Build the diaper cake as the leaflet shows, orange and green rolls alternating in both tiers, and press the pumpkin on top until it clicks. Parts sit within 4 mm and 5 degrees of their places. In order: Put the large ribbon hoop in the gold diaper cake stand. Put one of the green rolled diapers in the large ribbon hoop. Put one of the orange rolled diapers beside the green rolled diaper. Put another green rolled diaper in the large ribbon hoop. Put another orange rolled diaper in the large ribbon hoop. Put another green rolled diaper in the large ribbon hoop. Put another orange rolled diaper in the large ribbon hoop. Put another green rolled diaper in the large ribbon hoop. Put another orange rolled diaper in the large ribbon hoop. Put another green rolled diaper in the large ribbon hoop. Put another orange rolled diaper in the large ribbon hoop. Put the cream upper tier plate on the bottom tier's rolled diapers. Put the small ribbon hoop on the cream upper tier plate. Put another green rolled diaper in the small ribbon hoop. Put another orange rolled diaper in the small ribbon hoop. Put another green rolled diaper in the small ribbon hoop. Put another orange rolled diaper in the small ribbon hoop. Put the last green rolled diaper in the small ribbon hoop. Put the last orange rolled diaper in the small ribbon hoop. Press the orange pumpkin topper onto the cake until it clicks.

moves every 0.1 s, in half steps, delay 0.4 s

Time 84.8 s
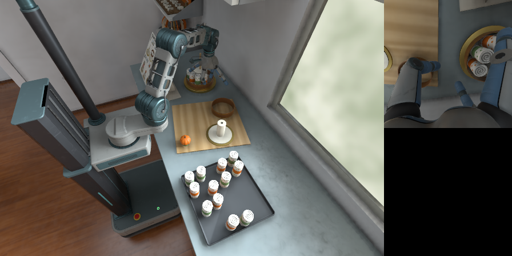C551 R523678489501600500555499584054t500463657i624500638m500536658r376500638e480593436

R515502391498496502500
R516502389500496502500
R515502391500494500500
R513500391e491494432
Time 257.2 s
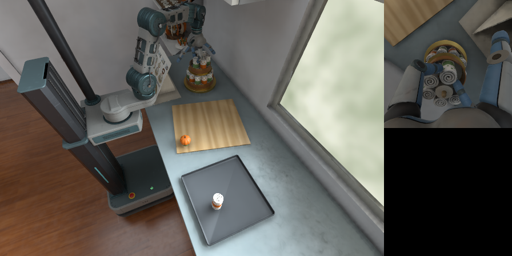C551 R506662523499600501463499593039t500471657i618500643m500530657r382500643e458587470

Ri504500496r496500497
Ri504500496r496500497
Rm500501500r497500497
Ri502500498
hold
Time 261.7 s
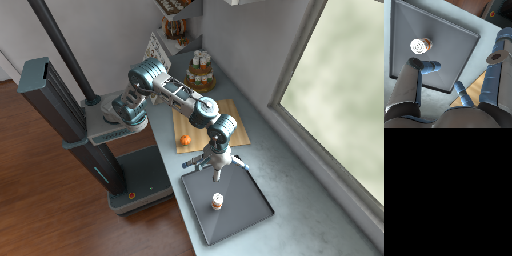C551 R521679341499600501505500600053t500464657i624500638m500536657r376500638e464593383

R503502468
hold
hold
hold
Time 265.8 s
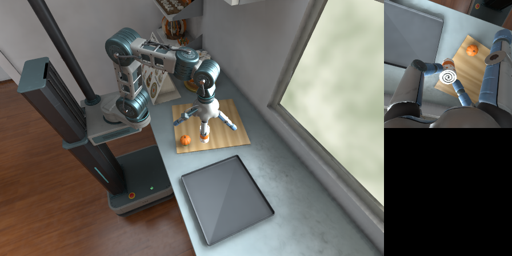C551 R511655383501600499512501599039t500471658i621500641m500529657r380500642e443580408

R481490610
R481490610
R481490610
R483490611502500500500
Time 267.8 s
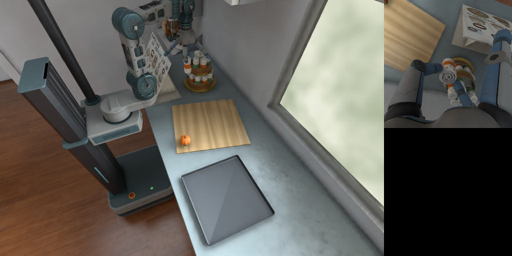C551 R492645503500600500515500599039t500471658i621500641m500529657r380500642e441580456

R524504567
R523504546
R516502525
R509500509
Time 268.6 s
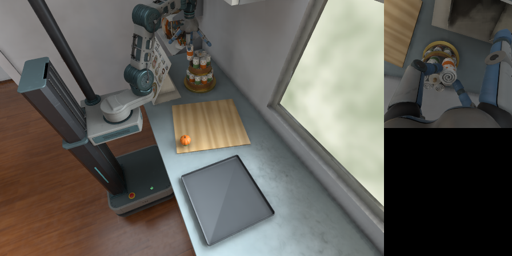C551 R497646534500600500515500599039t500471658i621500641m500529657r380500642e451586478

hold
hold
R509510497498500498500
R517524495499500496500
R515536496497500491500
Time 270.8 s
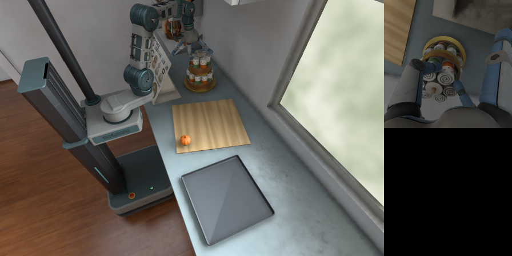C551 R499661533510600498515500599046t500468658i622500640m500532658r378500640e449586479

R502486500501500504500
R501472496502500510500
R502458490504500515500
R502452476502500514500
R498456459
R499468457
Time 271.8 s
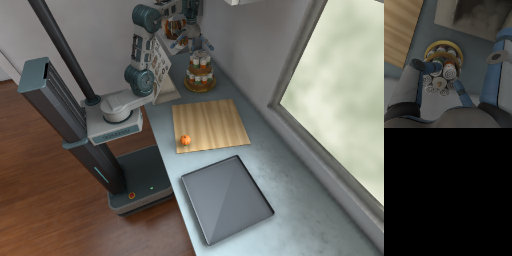C551 R499651529500600500515500599046t500468658i624500638m500532658r376500638e451585475

hold
Rt500499500
Rt500491503i496500504m500509503r504500504
Rt500472505i486500510m500529505r514500510
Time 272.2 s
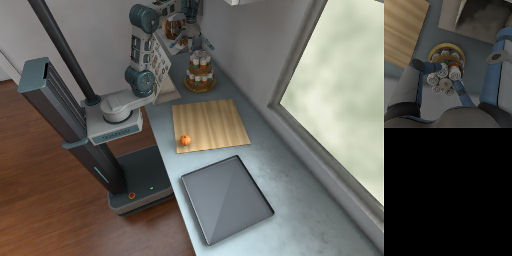C551 R499648524500600500515500599046t500468658i624500638m500532658r376500638e450584471

Rt500454503i476500516m500548503r524500516
Rt500453497i474500515m500550497r526500515
Rt500467494m500536494
Rr510500505
Ri496500502
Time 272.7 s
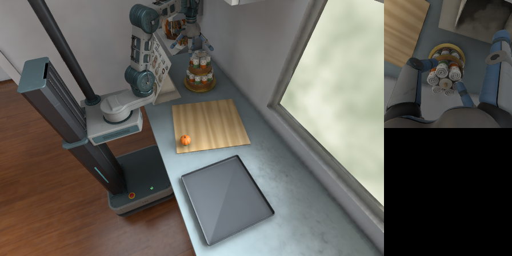C551 R499649524500600500515500599082t500449662i616500645m500549662r384500645e450584471

hold
R498500498t500506500i493500501m500494500r507500500
R498502488t500513500i487500500m500488500r512500500
R496506471t500512500m500488500r512500500
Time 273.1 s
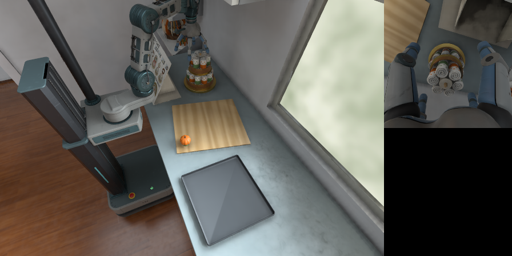C551 R499649524500600500515500599160t500408657i595500657m500592658r406500657e450584471

R495514444t500511500i489500500m500489500r511500500
R492520420t500512500i489500500m500489500r511500500
R491524403t500512500i489500500m500489500r511500500
R492526397t500511500i489500500m500489500r511500500
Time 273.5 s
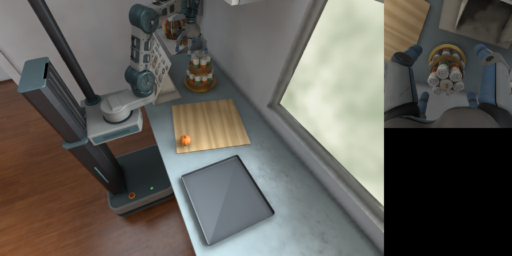C551 R499649523500600500515500599149t500417658i585500658m500585658r415500658e450584471

R490526397t500512500i489500500m500489500r511500500
R490526397t500512500i489500500m500489500r511500500
R490526397t500512500i489500500m500489500r511500500
R490526397t500510500i489500500m500489500r511500500
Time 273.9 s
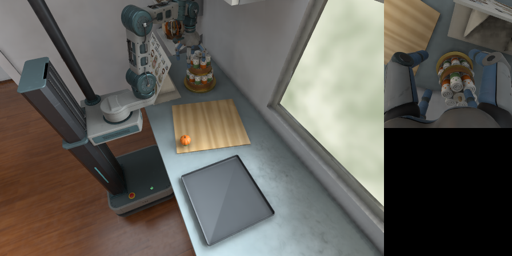C551 R497654505500600500515500599122t500431658i572500658m500572658r428500658e445581459

R490526397t500505500i489500500m500489500r511500500
R490526397t500504499i495500499m500495499r505500499
R490528395t500515497i480500496m500480496r520500496
R490528395t500504499i493500499m500493499r507500499
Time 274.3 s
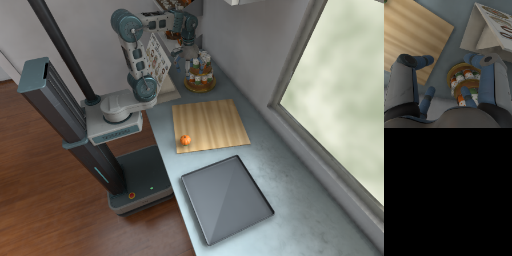C551 R496659484500600500514500599094t500446658i559500658m500559658r441500658e438579445

R490526397t500497501i501500501m500501501r499500501
R490526397
R492526397i505500501r495500501
R490526397t500498500m500502500
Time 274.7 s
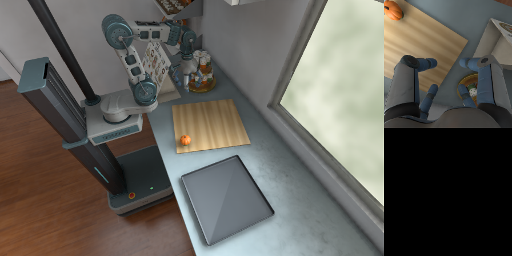C551 R494665461500600500514500599068t500458656i544500656m500544656r456500656e431580434

R490526397
R490526397
R490528397
R492528397
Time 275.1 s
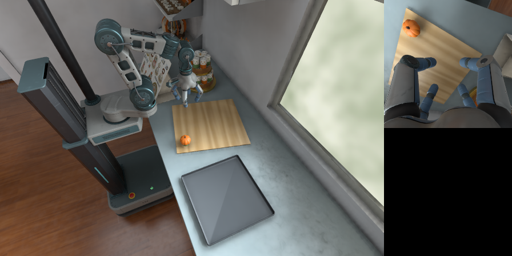C551 R492671440500600500514500599079t500451658i549500658m500549658r451500658e426581426

R491526403
R492522412
R492516434
R496510459
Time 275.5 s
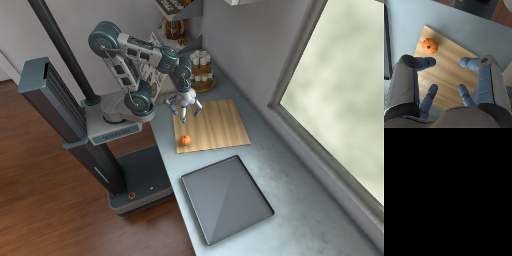C551 R490677418500600500514500599080t500450657i549500658m500549657r451500658e425581420

R499504482
hold
hold
hold
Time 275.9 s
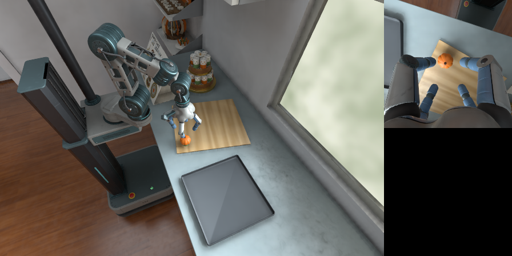C551 R488681401500600500514500599080t500450657i549500658m500549657r451500658e428580414

hold
R500510500
R500524500
R500548500
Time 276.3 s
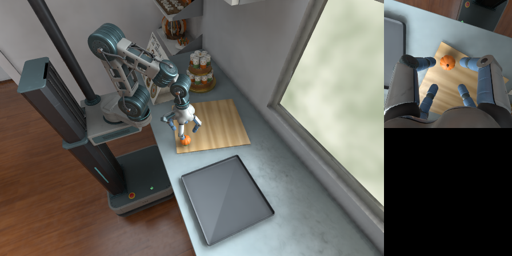C551 R488682400500600500515500599080t500450657i549500658m500549657r451500658e428580414

R500566500
R502576498
R502574498t500506500i494500500m500494500r506500500e563504473
R500556500t500512500i488500500m500488500r512500500e547506473
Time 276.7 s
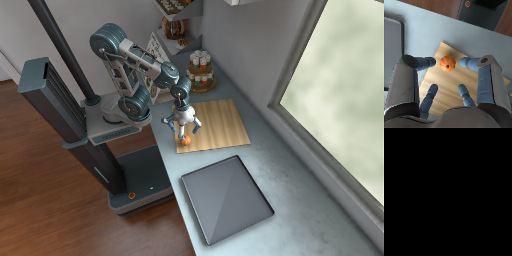C551 R488687400500600500515500599080t500450657i549500658m500549657r451500658e432579413

R498534500t500512500i488500500m500488500r512500500e527506482
R498514502t500512500i488500500m500488500r513500500e509502491
Rt500502499i497500499m500497499r503500499
R500500500t500507498i487500496m500488496r513500496
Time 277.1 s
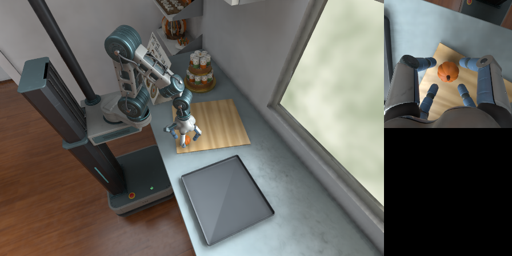C551 R489701400499600500514500599074t500453657i547500658m500547658r453500658e442580410

Rt500515494i476500490m500476490r524500490
Rt500520492i470500486m500470486r530500486
Ri471500487m500471487
R500496500t500518493
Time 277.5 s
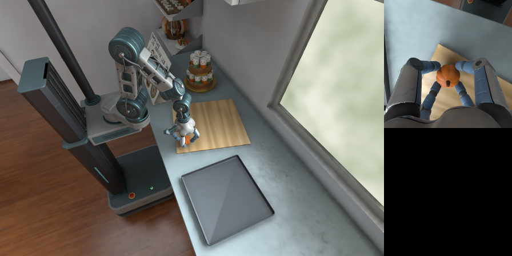C551 R489704400500600500515500599054t500464657i536500657m500536657r464500657e446581407

R500486500
R500468500
R500440500
R500416500
R500400500
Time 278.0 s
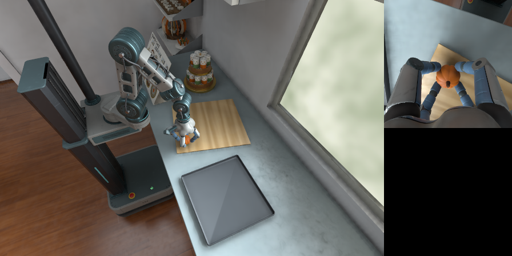C551 R489703400500600500515500599051t500465656i535500657m500535657r465500657e445580408

R501398504
R504412525
R510434550
R516456577
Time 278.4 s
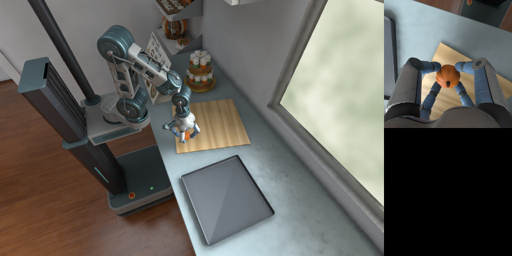C551 R489692400500600500515500599051t500465656i535500657m500535657r465500657e435579409

R519470598
R520476606
R522476607
R522476607
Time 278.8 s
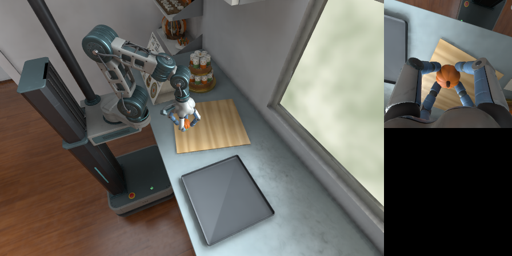C551 R490673404501600500515500599051t500465656i535500657m500535657r465500657e423580413

R520476606
R520476606
R520476604
R520476604
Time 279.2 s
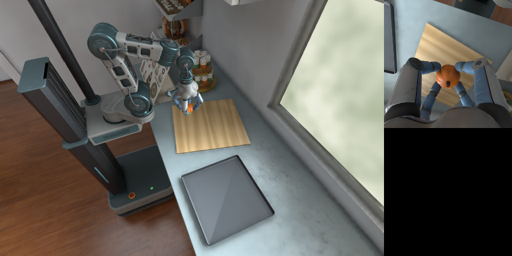C551 R494667429500600499515501599051t500465656i535500657m500535657r465500657e426580419

R520476606
R520476606
R522478605
R522478605
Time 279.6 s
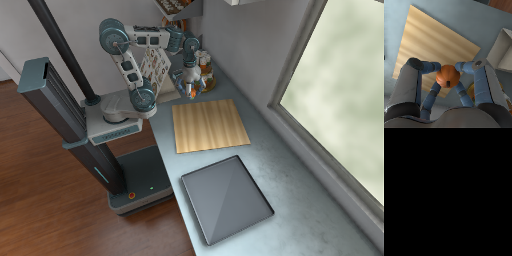C551 R497662448500600499515501599051t500465656i535500657m500535657r465500657e432580425

R520476604
R520476606
R520476604
R520476604
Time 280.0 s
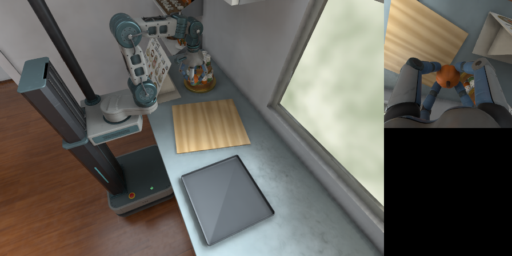C551 R502657471500600499515501599051t500465656i535500657m500535657r465500657e440579436

R520476604
R522476607
R522478605
R521482600
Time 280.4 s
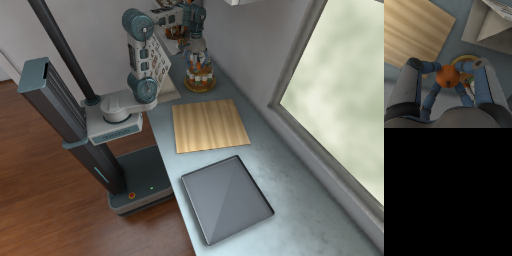C551 R506652493500600499515501599051t500465656i535500657m500535657r465500657e449581450

R518484592
R513488569
R509494544
R505498519
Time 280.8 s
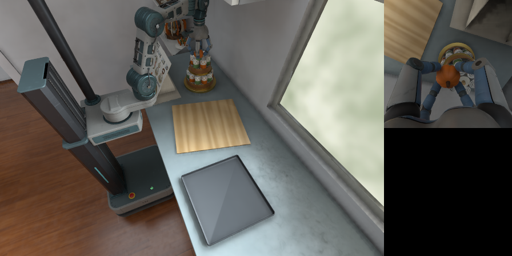C551 R510647516499600499515501599051t500465656i535500657m500535657r465500657e457586467

hold
hold
hold
hold
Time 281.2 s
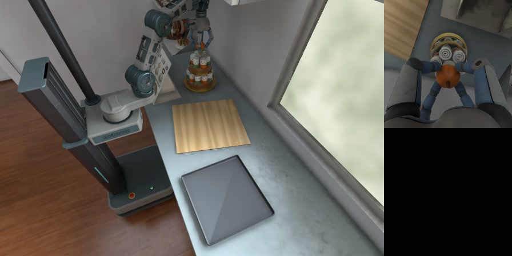C551 R512644531500600499515501599051t500465656i535500657m500535657r465500657e463593481

hold
hold
R500508498
R500518498
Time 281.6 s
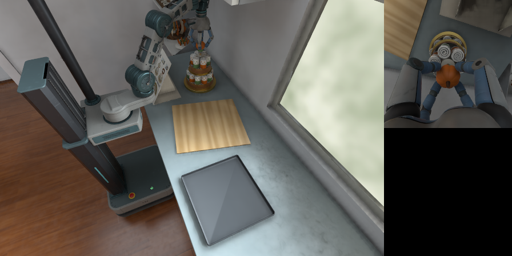C551 R512644532500600500515500599051t500465656i535500657m500535657r465500657e463593481

R500522498
R500520500
R500518502
R500518502e491496503
R500516500e491496505
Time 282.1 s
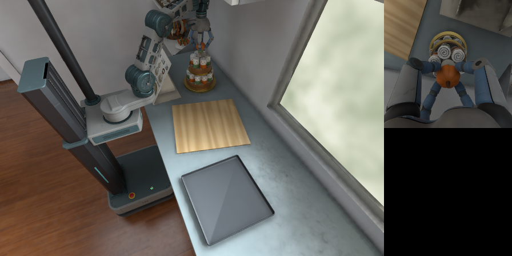C551 R513646532500600500515500599051t500465656i535500657m500535657r465500657e463593481

R500512500
R500506498
hold
hold
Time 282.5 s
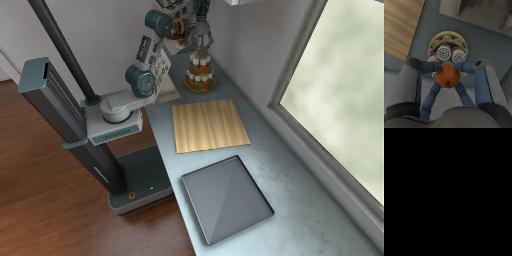C551 R513650532500600500515500599051t500465656i535500657m500535657r465500657e462592481

R500500500
R500496500
hold
hold
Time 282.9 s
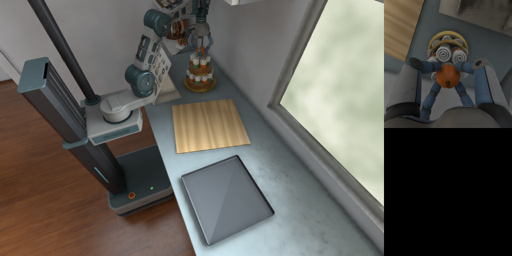C551 R513652532500600500515500599051t500465656i535500657m500535657r465500657e462592481

hold
R500498500t500513495i478500491m500478491r522500491
Rt500505499i492500498m500492498r508500498
Rt500499500i501500500m500501500r499500500
Rt500497500i503500500m500503500r497500500
Rt500495500i505500500m500505500r495500500
Rt500482500i518500500m500518500r482500500
Rt500472500i528500500m500527500r472500500
Rt500478500i523500500m500523500r477500500
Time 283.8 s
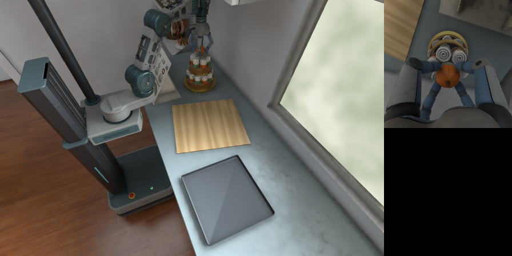C551 R513651532500600500515500599054t500463657i537500657m500537657r463500657e462592481

hold
hold
hold
hold
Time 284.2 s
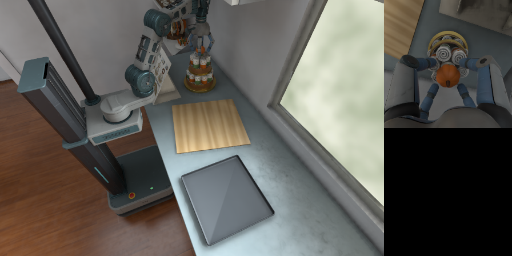C551 R513651532500600500515500599087t500446657i552500658m500552657r448500658e462592481

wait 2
R507488493
R516476486
R526462476
R532456466
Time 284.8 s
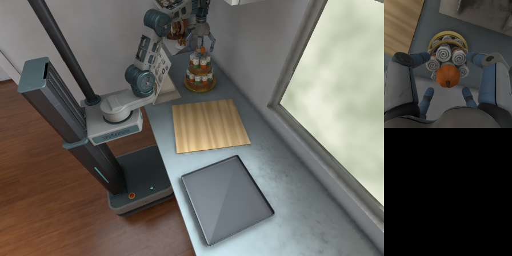C551 R513651532500600500515500599111t500435657i565500657m500565657r435500657e462592481

R535466459
R536482453
R535494431
R531498406
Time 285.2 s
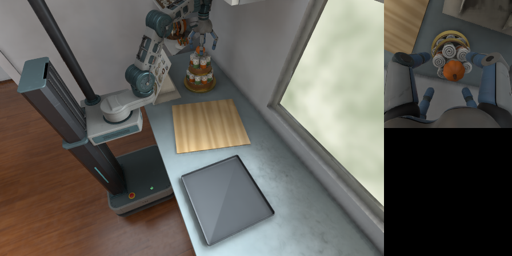C551 R516645528500600500515500599111t500435657i565500657m500565657r435500657e464593480

R519498390
R507498388
R501498393
R502498399
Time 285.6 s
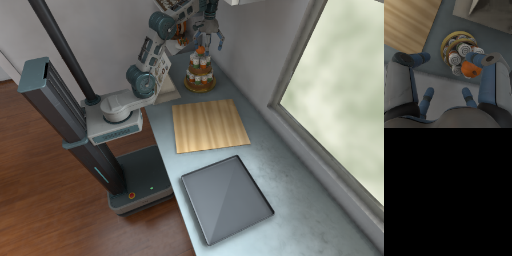C551 R524642516500600500515500599111t500435657i565500657m500565657r435500657e467593476

R504498424
R505500452
R503500480
hold
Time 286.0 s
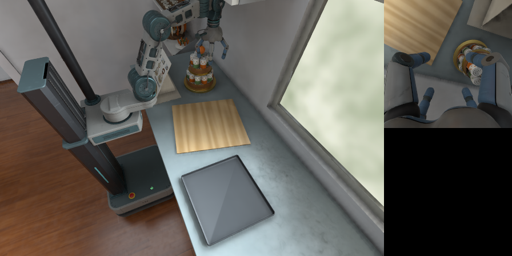C551 R526642490500600500514500599111t500435657i565500657m500565657r435500657e463585457

hold
hold
hold
hold
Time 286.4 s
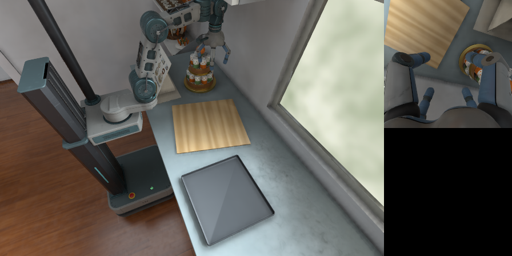C551 R527642484500600500515500599111t500435657i565500657m500565657r435500657e462585453

hold
hold
hold
hold
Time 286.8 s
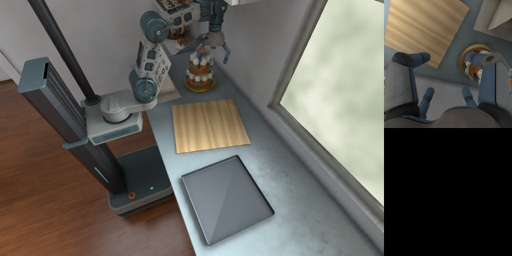C551 R527642484500600500515500599111t500435657i565500657m500565657r435500657e462585453

hold
hold
hold
hold
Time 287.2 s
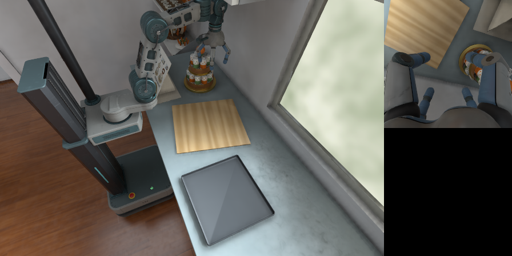C551 R527642484500600500515500599111t500435657i565500657m500565657r435500657e462585453

done
